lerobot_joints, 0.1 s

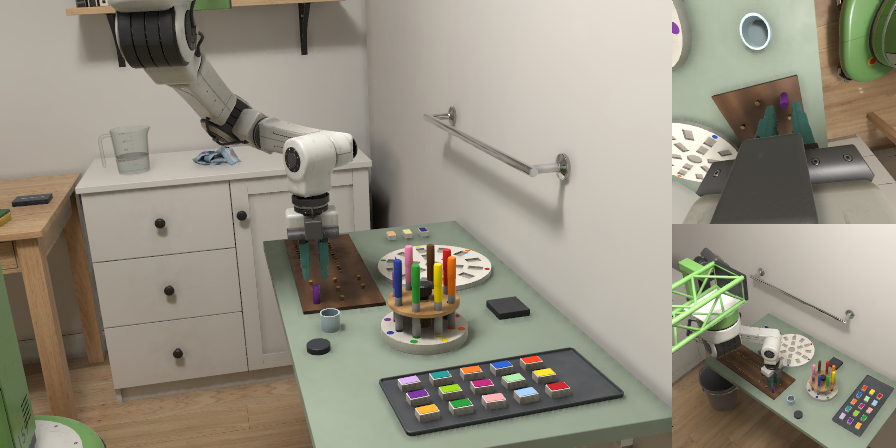R joints -76 60 119 128 -50 -88 34, 567 -12 834, 0 -1 -100, -100 9 0, 23. Torso joints 487. Base. Camera 402 -1222 1334, 16 93 -32, 98 -19 -5
{"j1.pos": -75.6, "j2.pos": 60.2, "j3.pos": 118.7, "j4.pos": 128.3, "j5.pos": -49.9, "j6.pos": -88.5, "j7.pos": 34.0, "grip.pos": 25, "t1.pos": 487.2, "forward.pos": 0.0, "left.pos": 0.0, "turn_left.pos": 0.0}

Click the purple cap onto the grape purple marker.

{"j1.pos": -75.5, "j2.pos": 60.1, "j3.pos": 119.4, "j4.pos": 127.9, "j5.pos": -49.2, "j6.pos": -88.3, "j7.pos": 34.0, "grip.pos": 25, "t1.pos": 487.2, "forward.pos": 0.0, "left.pos": 0.0, "turn_left.pos": 0.0}
